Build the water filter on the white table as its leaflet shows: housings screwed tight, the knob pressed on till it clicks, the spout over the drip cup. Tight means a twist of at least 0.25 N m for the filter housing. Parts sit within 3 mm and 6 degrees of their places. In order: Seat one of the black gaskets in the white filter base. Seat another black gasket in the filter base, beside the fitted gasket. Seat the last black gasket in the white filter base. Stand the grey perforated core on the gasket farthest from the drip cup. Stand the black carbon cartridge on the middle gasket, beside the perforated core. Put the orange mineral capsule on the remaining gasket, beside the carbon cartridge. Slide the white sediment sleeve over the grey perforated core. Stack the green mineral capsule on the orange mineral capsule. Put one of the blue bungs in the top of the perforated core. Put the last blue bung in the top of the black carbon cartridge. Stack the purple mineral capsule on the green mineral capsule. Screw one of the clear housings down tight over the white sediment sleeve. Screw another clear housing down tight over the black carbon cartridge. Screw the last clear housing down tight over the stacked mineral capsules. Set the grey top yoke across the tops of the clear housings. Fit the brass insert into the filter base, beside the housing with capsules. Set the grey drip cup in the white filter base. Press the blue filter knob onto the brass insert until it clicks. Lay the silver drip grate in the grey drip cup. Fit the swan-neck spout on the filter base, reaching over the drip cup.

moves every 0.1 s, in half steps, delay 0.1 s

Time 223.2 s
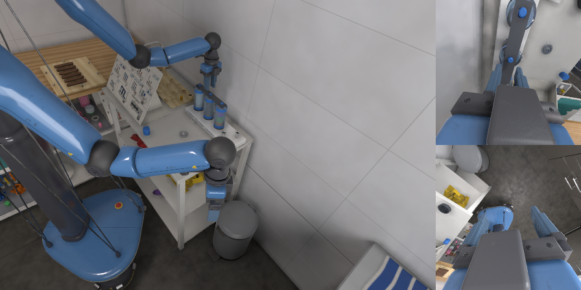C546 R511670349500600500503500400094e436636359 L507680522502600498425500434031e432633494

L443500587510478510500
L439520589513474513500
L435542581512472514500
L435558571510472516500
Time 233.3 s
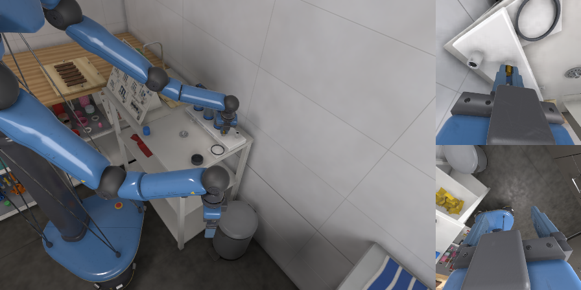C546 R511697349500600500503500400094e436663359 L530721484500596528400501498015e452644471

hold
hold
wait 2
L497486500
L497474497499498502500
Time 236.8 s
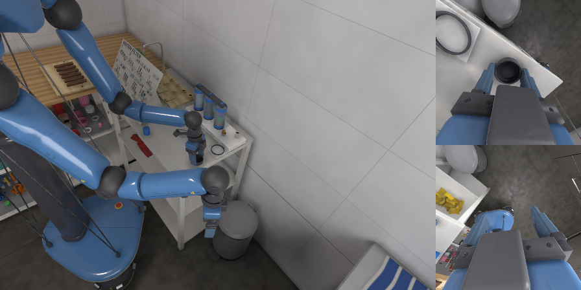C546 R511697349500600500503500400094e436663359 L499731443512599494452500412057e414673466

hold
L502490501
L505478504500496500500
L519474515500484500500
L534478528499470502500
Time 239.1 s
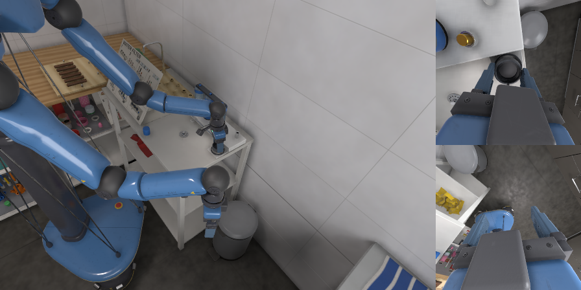C546 R511697349500600500503500400094e436663359 L523726462513599504527500404057e436660468

L500510500
L500508500
L500506500
L500506500
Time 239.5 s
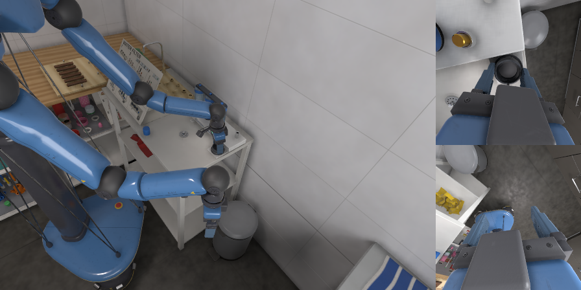C546 R511697349500600500503500400094e436663359 L523728462513599504528500404057e437660468

L500506500500500500510
hold
hold
L498502499
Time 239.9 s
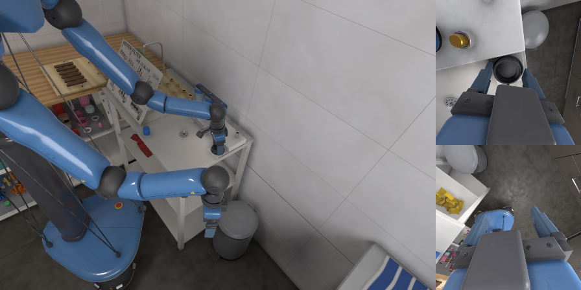C546 R511697349500600500503500400094e436663359 L523729462513599504528500404067e437660468

hold
L500500500
hold
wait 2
L500486500
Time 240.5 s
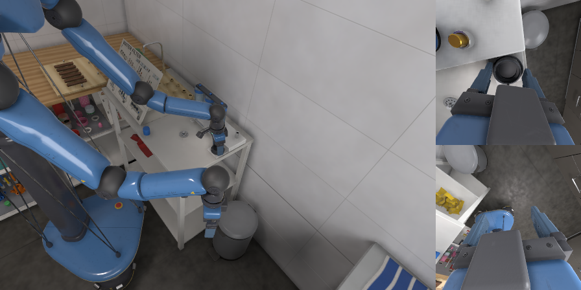C546 R511697349500600500503500400094e436663359 L523730462513599504528500404067e437660468

L497472500
L481470505500498500500
L458474510501496498481
L429480518500494497500
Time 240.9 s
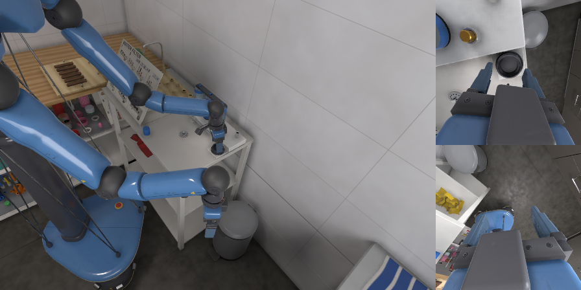C546 R511697349500600500503500400094e436663359 L520724463513599504528500404067e434662468

L404484523500494497500
L389490526503492497500
L385492528504488495500
L385494528502486494500
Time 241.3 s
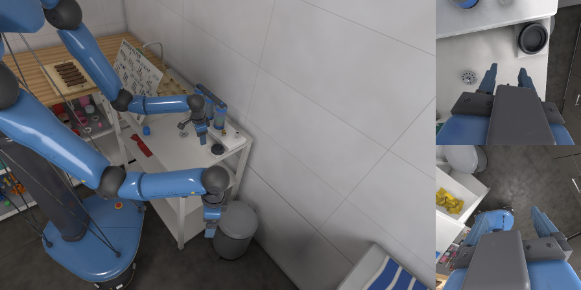C546 R511697349500600500503500400094e436663359 L499721468516598506534500406048e414674471

L387494529502488494500
L387494529504488495500
L385494528504486495500
L385494528504486495500
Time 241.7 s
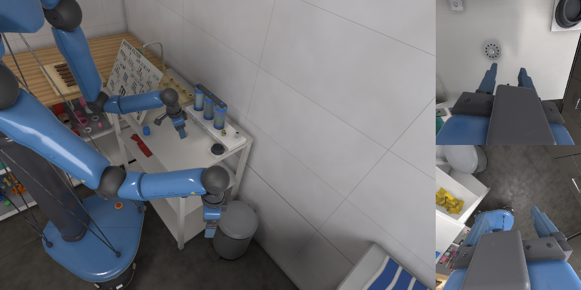C546 R511697349500600500503500400094e436663359 L474719474521597509543500410048e388680474

L387494530503488497500
L387494529503490497500
L388496528503492497500
L403500525501494498500
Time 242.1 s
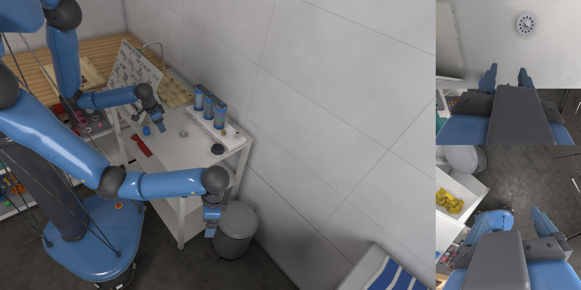C546 R511697349500600500503500400094e436663359 L449718481523596513550500414048e360679475

L424504518
L450508511
L471510507
L488508503
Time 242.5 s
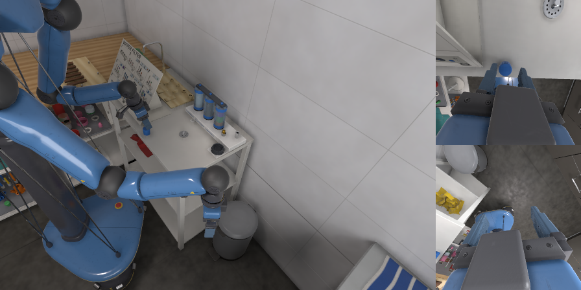C546 R511697349500600500503500400094e436663359 L434719484524596514552499415048e342672473

hold
hold
hold
hold
L502510501
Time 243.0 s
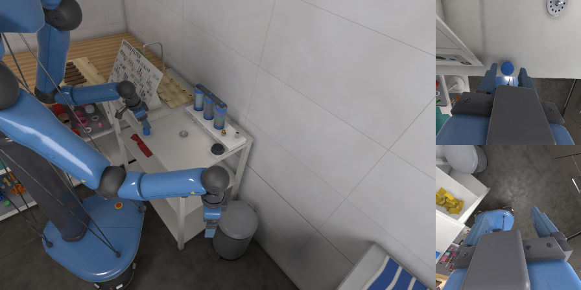C546 R511697349500600500503500400094e436663359 L433719484523596514552500415048e340671472

L503522503
L506534502
L504540501
L500532500501500498500
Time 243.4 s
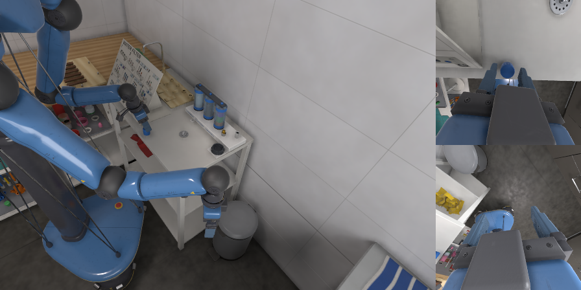C546 R511697349500600500503500400094e436663359 L434724485523596514552500415048e340672472

L500518500501500498473
L500508500
L500504500
hold
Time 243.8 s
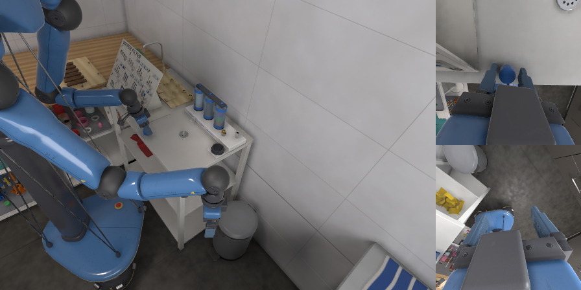C546 R511697349500600500503500400094e436663359 L434729485524596514552500415048e340672472

hold
hold
hold
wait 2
L503488500
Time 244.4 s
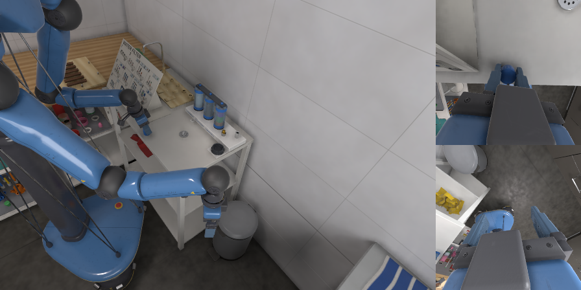C546 R511697349500600500503500400094e436663359 L434729485524596514552500415032e340672472

L510476500500498500500
L536472500500494500500
L565474499500488500500
L591476499500482503500
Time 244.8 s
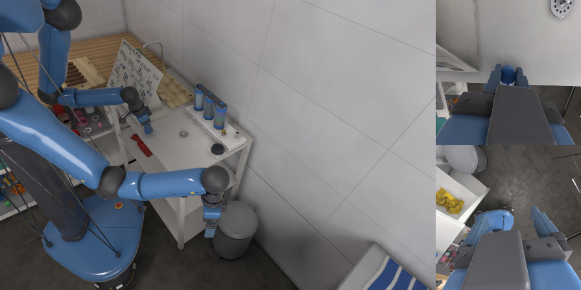C546 R511697349500600500503500400094e436663359 L438725485524596515554500416032e344673473

L607478498499476502500
L612480498500470500500
L612482498500468500500
L611480499500466500500
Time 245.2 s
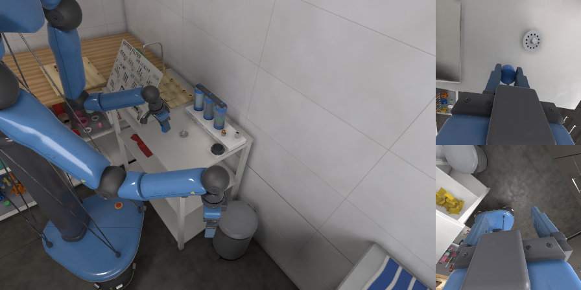C546 R511697349500600500503500400094e436663359 L460721484520596519568500427032e370680474

L608480500501466498500
L608482497501466498500
L609482498498466499500
L609480498498468499500
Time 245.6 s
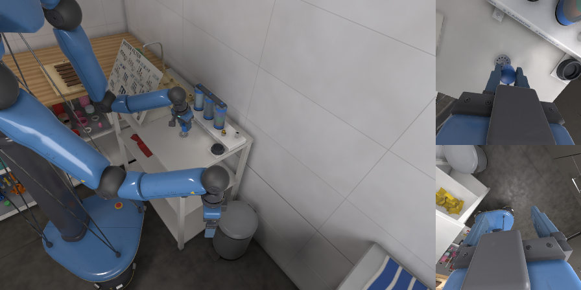C546 R511697349500600500503500400094e436663359 L485717484514596524585501448032e399678473

L612480498501470498500
L612482498501474498500
L609484498498478499500
L600488500498486499500
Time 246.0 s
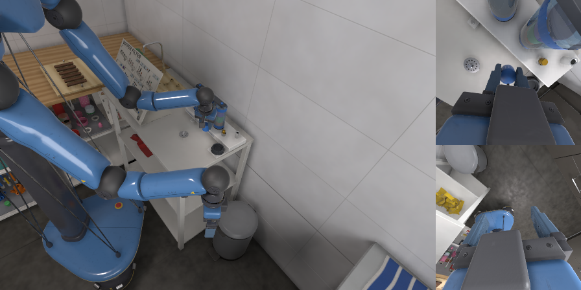C546 R511697349500600500503500400094e436663359 L510713484508596527595501469032e427667472

L583494502500494497500
L556500504
L530504504
L512506504
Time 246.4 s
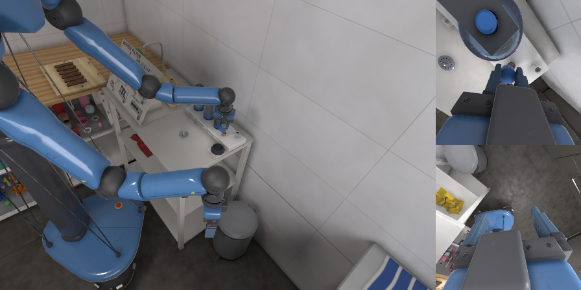C546 R511697349500600500503500400094e436663359 L529711484506596527597501477032e445653471

hold
hold
hold
hold
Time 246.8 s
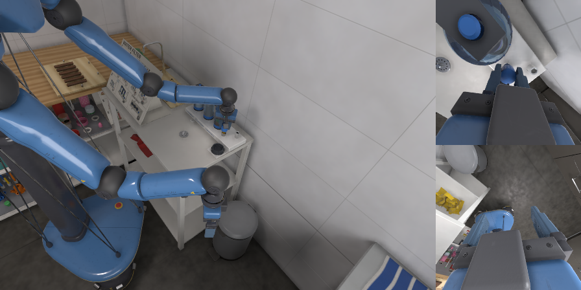C546 R511697349500600500503500400094e436663359 L530712485507596527597500476032e446651472

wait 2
L499502502
L499506502503500500500
L500508503506500499500
L500510503
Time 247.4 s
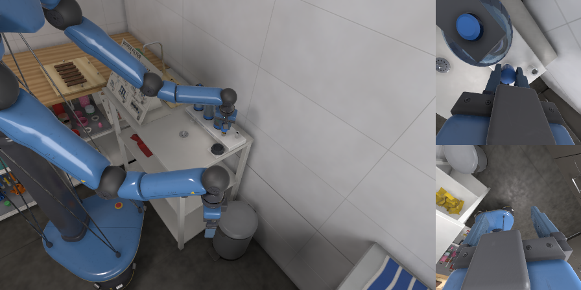C546 R511697349500600500503500400094e436663359 L530713485507596528597500476032e446651472

L500510500
L500510500
L500510500
L499510502
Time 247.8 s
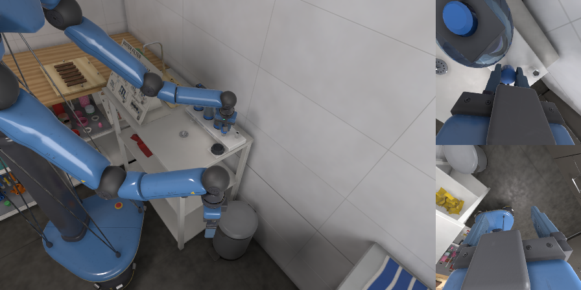C546 R511697349500600500503500400094e436663359 L530716485507595529597500476032e447651471

L500510500
L500510500
L500510500
L500510500
